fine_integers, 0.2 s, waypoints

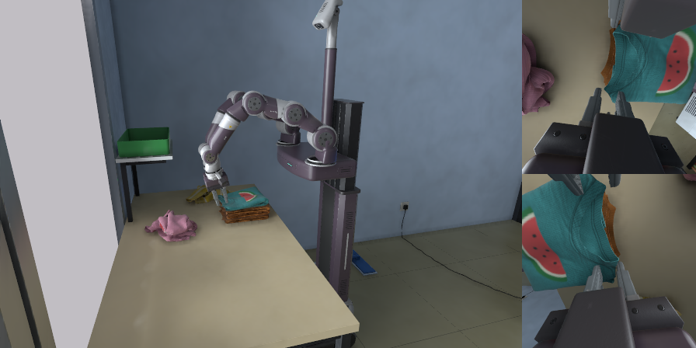R 459 -47 91, -23 9 -97, 97 0 -23, 28. L 471 78 111, -21 -11 -97, -98 0 22, 28. Base. Camera 675 1362 639, -27 -91 -30, -96 29 0
45883,-4733,9052,-20684,-20468,1401,2847,47065,7842,11101,20726,-20420,-1115,2828,0,0,0

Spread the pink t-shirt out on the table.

47213,-4708,9171,-20774,-20605,1016,2846,48401,7873,11216,20851,-20574,-847,2828,6,-1,0
